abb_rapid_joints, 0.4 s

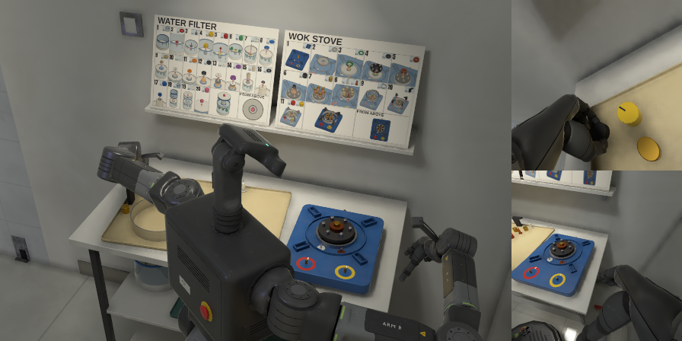R joints 81 52 -76 97 -76 60 -163, 477 -136 201, -35 36 -87, 83 55 -11, 96, tips 15 -12 123, 21 106 124, 4 106 125, -13 107 122, -28 104 102. L joints 112 104 -139 50 108 -27 -3, 172 861 23, 0 0 -100, -58 -82 0, 17, tips 15 -25 124, 15 -69 126, 6 -43 74, -10 -40 67, -21 -39 60. Torso joints 302. Base. Camera -543 -887 1309, 48 68 -56, 82 -57 0
T_ROB_R: MoveAbsJ [80.9,51.9,-76.1,96.5,-75.9,60.0,-163.2], vmax, fine, tool0;
T_ROB_R: g_MoveTo 96.0;
T_ROB_R: Set_thumb [14.9,-12.0,123.1];
T_ROB_R: Set_index [21.1,105.6,124.2];
T_ROB_R: Set_middle [4.0,106.3,125.3];
T_ROB_R: Set_ring [-12.5,106.7,121.6];
T_ROB_R: Set_little [-28.1,104.4,102.2];
T_ROB_L: MoveAbsJ [111.5,104.0,-139.1,49.7,108.5,-27.3,-2.5], vmax, fine, tool0;
T_ROB_L: g_MoveTo 16.5;
T_ROB_L: Set_thumb [14.8,-24.6,124.3];
T_ROB_L: Set_index [15.1,-69.0,125.6];
T_ROB_L: Set_middle [6.4,-43.3,74.3];
T_ROB_L: Set_ring [-10.1,-40.0,66.5];
T_ROB_L: Set_little [-21.3,-38.9,59.6];
Set_torso [301.9];
Set_base [0.0,0.0,0.0];

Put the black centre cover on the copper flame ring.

T_ROB_L: g_MoveTo 0.0;
T_ROB_L: Set_thumb [16.3,-38.0,120.9];
T_ROB_L: Set_index [17.0,-55.6,121.6];
T_ROB_L: Set_middle [6.4,-43.3,71.2];
T_ROB_L: Set_ring [-10.1,-40.0,63.5];
T_ROB_L: Set_little [-20.9,-39.0,57.1];
